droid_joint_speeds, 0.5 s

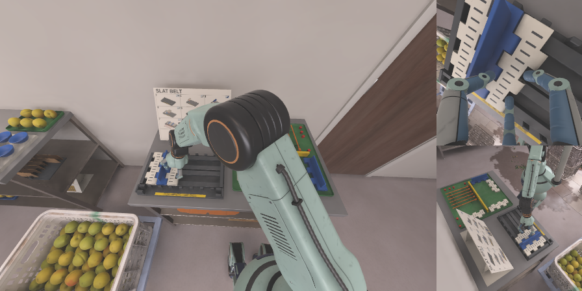R joints -41 40 94 16 29 117, 383 440 854, 0 31 -95, 0 -95 -31, 57, tips 0 -36 147, 32 18 146, -31 18 147. Torso joints 258. Base. Head 2 53. Camera 48 213 1498, 61 2 -79, 4 -100 0

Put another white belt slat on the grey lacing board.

[0.00, -0.06, 0.01, -0.02, 0.05, 0.03, 0.60, 0.000, 0.000, 0.000, 0.000, 0.000, 0.000, 0.000, 0.000, 0.000, 0.000, 0.000, 0.000, 0.000, 0.00, 0.00]
